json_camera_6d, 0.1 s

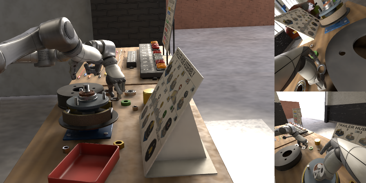R -175 -60 1143, -23 64 73, 89 -17 43, 40, tips 12 12 134, 16 90 135, 7 47 80, -11 44 71. L -97 31 1511, 4 95 30, -50 -24 83, 23, tips 15 -23 122, 18 -77 123, 7 -49 68, -11 -46 60. Base. Camera 487, -4 -95 -30
{"right": {"position": [-0.175, -0.060, 1.143], "rotation": [-0.398, -0.750, 0.528, 0.888, -0.170, 0.428], "gripper": 0.040, "thumb": [0.012, 0.012, 0.134], "index": [0.016, 0.090, 0.135], "middle": [0.007, 0.047, 0.080], "ring": [-0.011, 0.044, 0.071]}, "left": {"position": [-0.097, 0.031, 1.511], "rotation": [-0.865, 0.184, -0.467, -0.500, -0.242, 0.831], "gripper": 0.023, "thumb": [0.015, -0.023, 0.122], "index": [0.018, -0.077, 0.123], "middle": [0.007, -0.049, 0.068], "ring": [-0.011, -0.046, 0.060]}, "base": [0.000, 0.000, 0.000]}

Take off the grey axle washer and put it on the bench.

{"right": {"position": [-0.175, -0.060, 1.143], "rotation": [-0.399, -0.750, 0.528, 0.888, -0.170, 0.428], "gripper": 0.040, "thumb": [0.013, 0.012, 0.134], "index": [0.016, 0.090, 0.135], "middle": [0.007, 0.047, 0.080], "ring": [-0.011, 0.043, 0.071]}, "left": {"position": [-0.097, 0.030, 1.510], "rotation": [-0.865, 0.184, -0.467, -0.500, -0.242, 0.831], "gripper": 0.031, "thumb": [0.014, -0.019, 0.122], "index": [0.017, -0.083, 0.123], "middle": [0.007, -0.047, 0.076], "ring": [-0.011, -0.045, 0.067]}, "base": [0.000, 0.000, 0.000]}
